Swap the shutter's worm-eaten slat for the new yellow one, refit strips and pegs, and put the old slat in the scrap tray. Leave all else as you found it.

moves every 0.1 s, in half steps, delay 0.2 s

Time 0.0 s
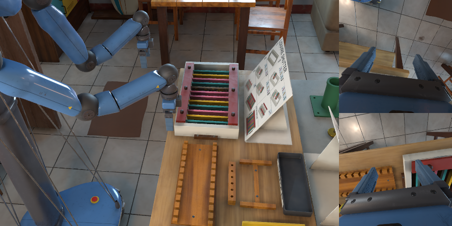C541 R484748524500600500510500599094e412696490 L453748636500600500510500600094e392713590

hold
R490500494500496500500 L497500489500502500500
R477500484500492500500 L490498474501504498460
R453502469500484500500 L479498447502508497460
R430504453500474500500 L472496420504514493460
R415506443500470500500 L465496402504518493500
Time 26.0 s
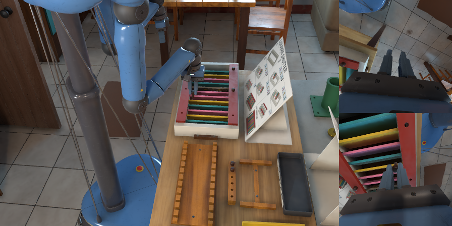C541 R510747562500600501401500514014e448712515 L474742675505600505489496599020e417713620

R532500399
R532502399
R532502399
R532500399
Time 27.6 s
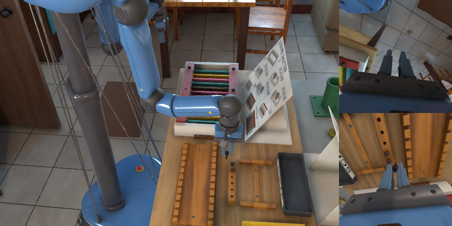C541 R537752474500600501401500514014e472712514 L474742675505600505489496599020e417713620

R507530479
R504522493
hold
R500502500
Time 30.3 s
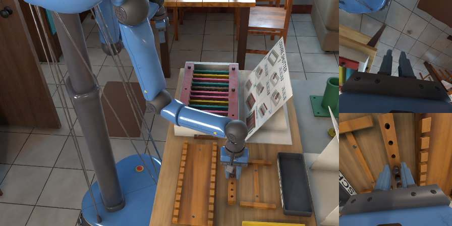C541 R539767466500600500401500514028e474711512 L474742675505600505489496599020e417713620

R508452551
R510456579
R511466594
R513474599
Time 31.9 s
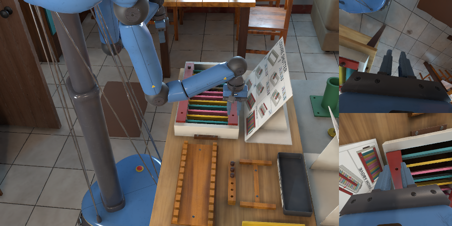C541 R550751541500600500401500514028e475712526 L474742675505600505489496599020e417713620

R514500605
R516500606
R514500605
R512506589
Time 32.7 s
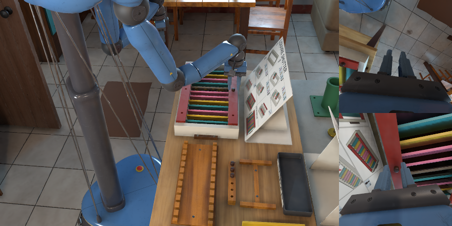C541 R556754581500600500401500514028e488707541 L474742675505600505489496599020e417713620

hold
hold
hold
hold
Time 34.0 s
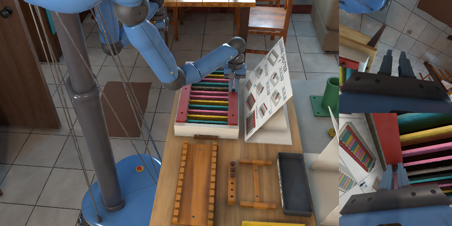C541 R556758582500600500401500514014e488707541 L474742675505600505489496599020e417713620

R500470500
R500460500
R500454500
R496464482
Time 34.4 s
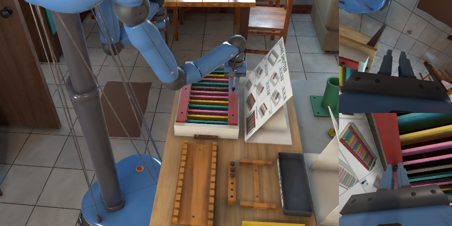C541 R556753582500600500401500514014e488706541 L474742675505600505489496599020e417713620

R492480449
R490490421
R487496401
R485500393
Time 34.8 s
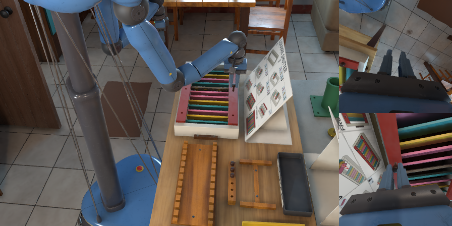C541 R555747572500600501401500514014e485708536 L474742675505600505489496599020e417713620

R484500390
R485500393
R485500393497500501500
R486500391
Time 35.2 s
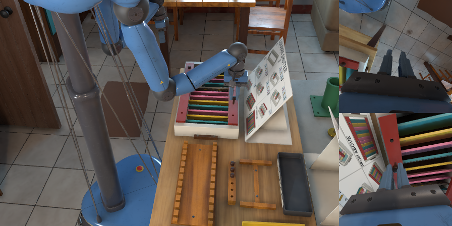C541 R551747548500600501401500514014e477711528 L474742675505600505489496599020e417713620

R486500391
R486502391
R484502390
R484500390
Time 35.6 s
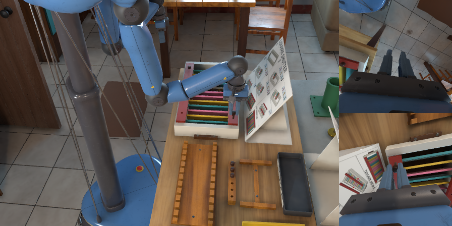C541 R548747525500600501401500514014e471712523 L474742675505600505489496599020e417713620

R486500391
R486502391
R486504391
R486506391
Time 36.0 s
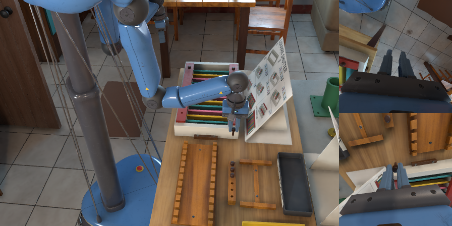C541 R544747500500600501401500514014e470712520 L474742675505600505489496599020e417713620

R486510391
R487514389
R488518392
R488522404
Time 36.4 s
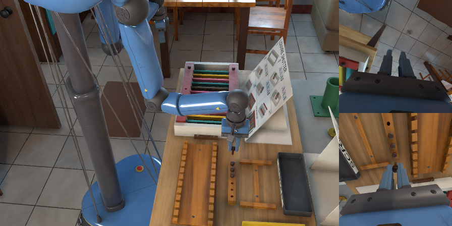C541 R540750477500600501401500514014e473712514 L474742675505600505489496599020e417713620

R490528423
R496530447
R499532474
R500524491
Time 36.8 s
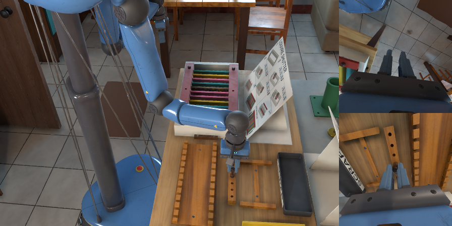C541 R538755460500600501401500514014e477710509 L474742675505600505489496599020e417713620

R500510500
hold
R500500500
hold
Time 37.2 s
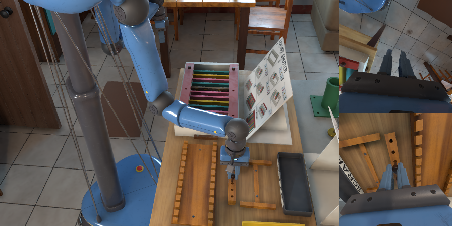C541 R538759458500600500401500514014e476710508 L474742675505600505489496599020e417713620

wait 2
R502506501
R502512501
R500514500
R500516500
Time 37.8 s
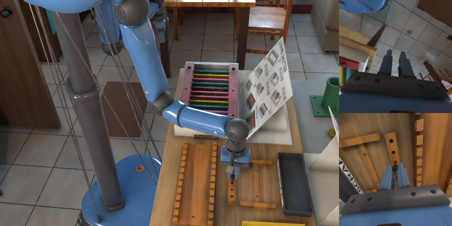C541 R538760458500600500401500514014e477710508 L474742675505600505489496599020e417713620

R500520500
R500524500
R500522500
R500518500
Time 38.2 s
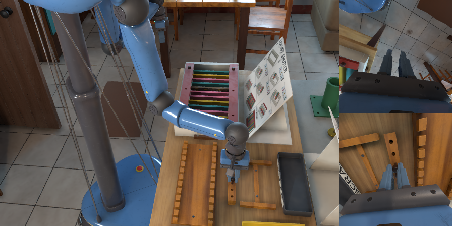C541 R538765458500600500401500514014e476710509 L474742675505600505489496599020e417713620

R500510500
hold
R500500500
hold
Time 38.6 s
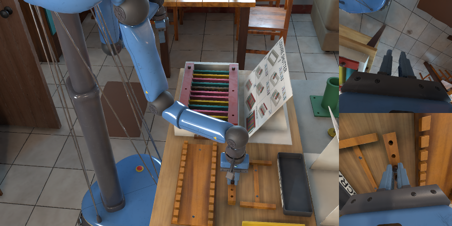C541 R538767458500600500401500514014e476710509 L474742675505600505489496599020e417713620

R500500500500500500515
R500500500500500500514
hold
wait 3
R499496502
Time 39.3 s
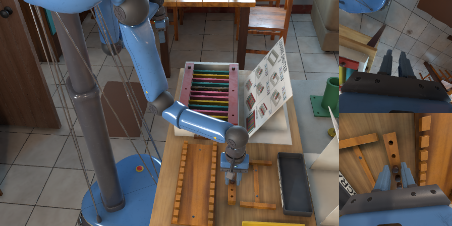C541 R538767458500600500401500514029e476710509 L474742675505600505489496599020e417713620

R499480502
R498462508
R492454539
R486454574
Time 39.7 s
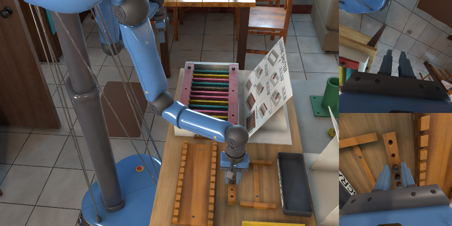C541 R538764459500600500401500514028e476711509 L474742675505600505489496599020e417713620

R483460596
R479470606
R478478609
R479484610
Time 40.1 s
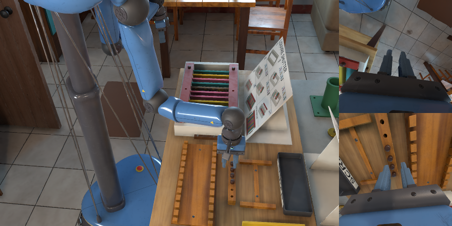C541 R535755475500600499401500514028e467713518 L474742675505600505489496599020e417713620

R479490610
R479494610
R479498610
R479500610
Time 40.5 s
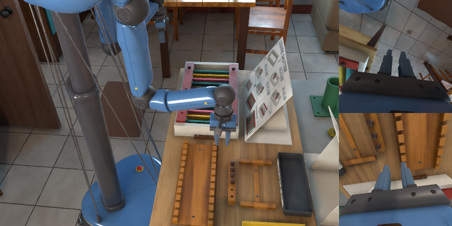C541 R531752500500600499401500514028e456713523 L474742675505600505489496599020e417713620

R479500610
R479500610
R478502612
R478502612
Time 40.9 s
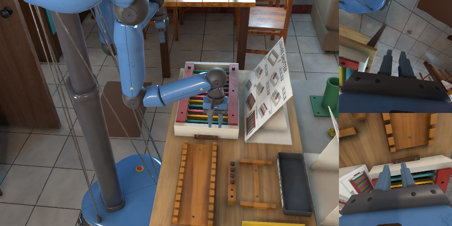C541 R527751524500600499401500514028e449713522 L474742675505600505489496599020e417713620

R479500610
R481500611
R481500611
R480500613
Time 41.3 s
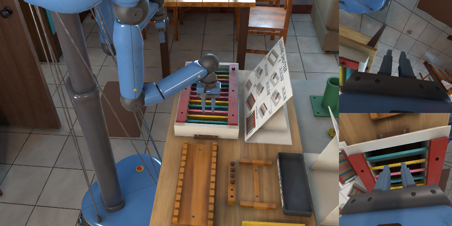C541 R522751548500600499401500514028e452713519 L474742675505600505489496599020e417713620

R480500613
R478500612
R479500610
R481500611
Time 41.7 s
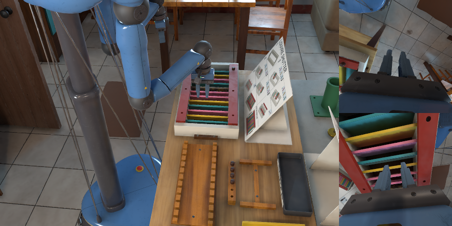C541 R518751572500600499401500514028e460713524 L474742675505600505489496599020e417713620

R480500613
R480500613
R480500613
R478500612
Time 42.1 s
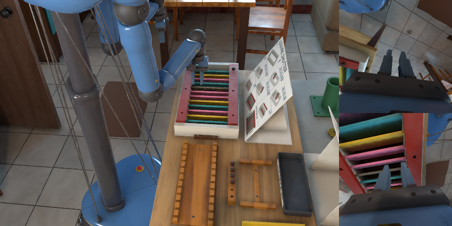C541 R514751597500600499401500514028e468712537 L474742675505600505489496599020e417713620

R478500612
R481500607
R486510586
R488520562
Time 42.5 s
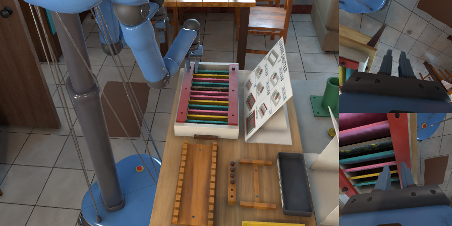C541 R510752621500600499401500514028e474707553 L474742675505600505489496599020e417713620

R493528533
R498528512
R499518502
R500506500
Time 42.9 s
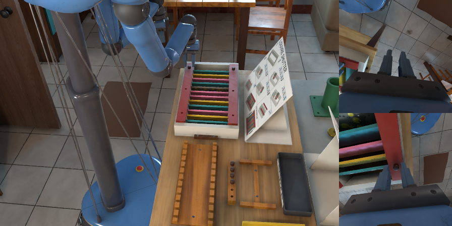C541 R508756632500600499401500514028e475704559 L474742675505600505489496599020e417713620

hold
hold
R500500500500500500472
hold
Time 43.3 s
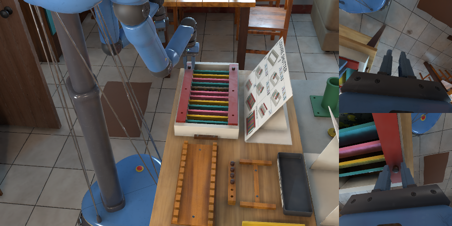C541 R508758632500600500401500514028e475704559 L474742675505600505489496599020e417713620

hold
hold
hold
hold
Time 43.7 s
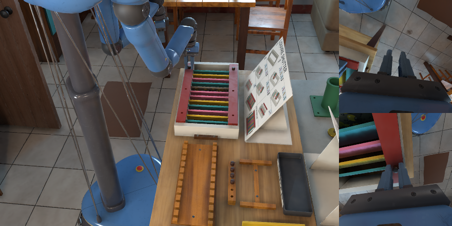C541 R508758632500600500401500514014e475704559 L474742675505600505489496599020e417713620

R501498498
R501494498
R500488500
R500476500
R500464500
R500456500
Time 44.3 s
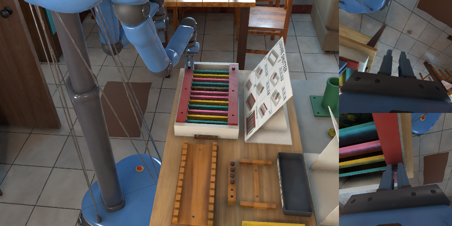C541 R508757632500600500401500514014e475704559 L474742675505600505489496599020e417713620

R501458494
R505468466
R511482435
R514496409
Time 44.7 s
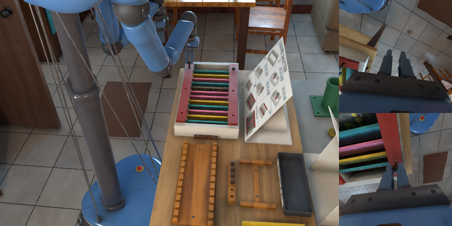C541 R508749631500600500401500514014e475705558 L474742675505600505489496599020e417713620

R517502397
R517502392
R518502391
R517500392
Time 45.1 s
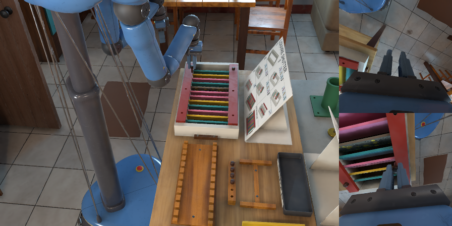C541 R511747611500600501401500514014e471710542 L474742675505600505489496599020e417713620

R516500394
R519502393
R519502393
R519500393
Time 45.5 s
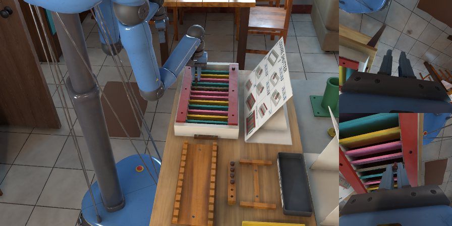C541 R515747587500600501401500514014e464713528 L474742675505600505489496599020e417713620

R518500391
R518502391
R519502393
R519500393
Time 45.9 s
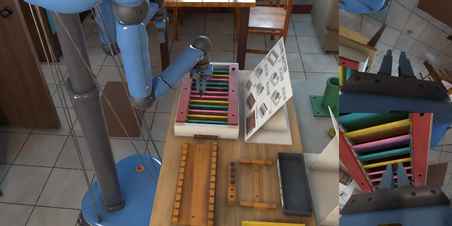C541 R519747563500600501401499514014e454713520 L474742675505600505489496599020e417713620

R519500393
R518502391
R520502392
R520502392
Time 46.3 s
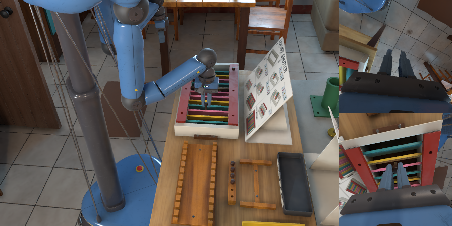C541 R522747540500600501401500514014e448713521 L474742675505600505489496599020e417713620

R520500392
R520500392
R520500392
R518502391
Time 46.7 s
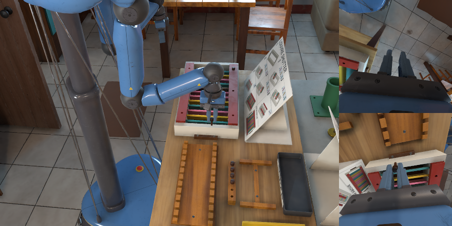C541 R526747516500600501401500514014e451713524 L474742675505600505489496599020e417713620

R521502390
R521502390
R520504392
R520508392
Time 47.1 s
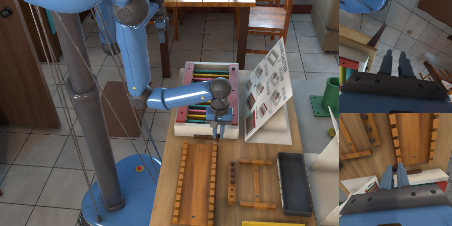C541 R530747493500600501401500514014e462713521 L474742675505600505489496599020e417713620

R520512392
R520518392
R518522395
R515526412
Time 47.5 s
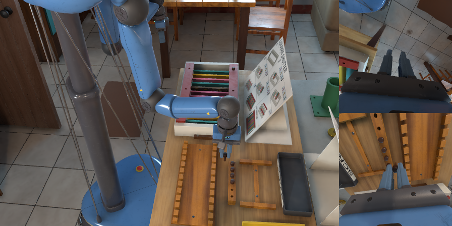C541 R534750469500600501401500514014e473712512 L474742675505600505489496599020e417713620

R513528436
R509530464
R504528484
R500518496
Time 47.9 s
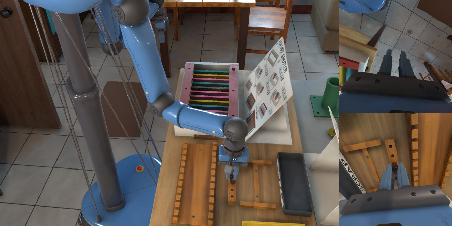C541 R537756452500600500401500514014e478709505 L474742675505600505489496599020e417713620

R500506500
hold
hold
hold
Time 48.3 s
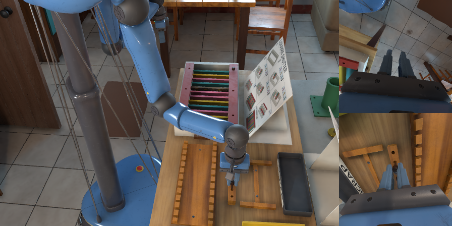C541 R537759451500600500401500514014e478709505 L474742675505600505489496599020e417713620

R503506499
R503512499
R502514501
R502516501
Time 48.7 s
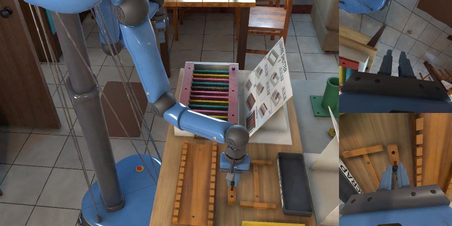C541 R537760451500600500401500514014e478709505 L474742675505600505489496599020e417713620

R500520500
R500522500
R500522500
R500520500
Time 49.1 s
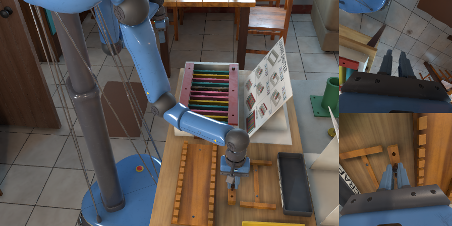C541 R537765451500600500401500514014e478709505 L474742675505600505489496599020e417713620

hold
R500502500
R500500500
hold
